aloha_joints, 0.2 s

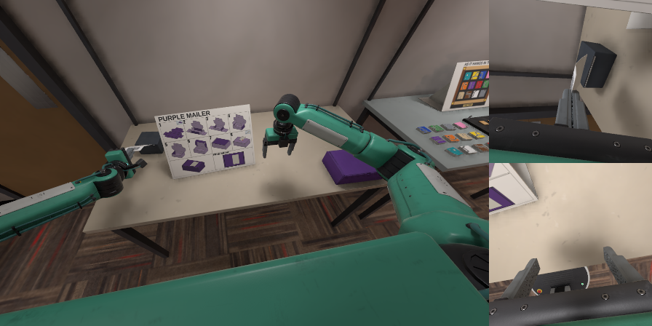R joints 62 43 -61 105 72 -103 56, 571 -226 954, 0 0 -100, -2 -100 0, 96. L joints 63 66 -89 110 -14 -48 9, 683 379 955, 96 6 -28, -28 1 -96, 0. Torso joints 662. Base. Camera 131 -12 1449, 63 -11 -77, -17 -99 0
[1.093, 1.158, -1.556, 1.926, -0.244, -0.844, 0.163, 0.00, 1.079, 0.751, -1.071, 1.833, 1.255, -1.798, 0.979, 0.87, 0.662, 0.000, 0.000, 0.000]

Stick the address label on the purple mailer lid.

[1.053, 1.196, -1.552, 2.074, -0.250, -0.979, 0.153, 0.00, 1.079, 0.751, -1.071, 1.832, 1.255, -1.798, 0.978, 0.87, 0.662, 0.000, 0.000, 0.000]
